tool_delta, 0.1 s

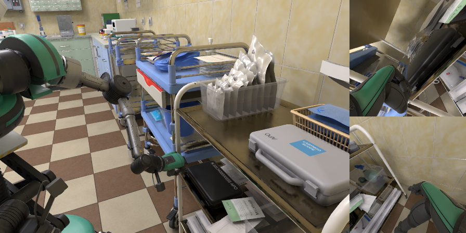R -129 449 307, 50 67 55, 58 21 -79, 96, tips 15 -12 123, 21 106 124, 4 106 125, -13 107 122, -28 104 102. L 7 596 777, 23 85 48, -86 41 -31, 0, tips 21 -44 81, 17 -48 125, 6 -43 75, -10 -40 66, -22 -39 60. Camera 1094, -1 40 92, 100 4 0

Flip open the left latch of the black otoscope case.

R500500500 L492497472t501499500i500501500m500500500r500500500l500500500
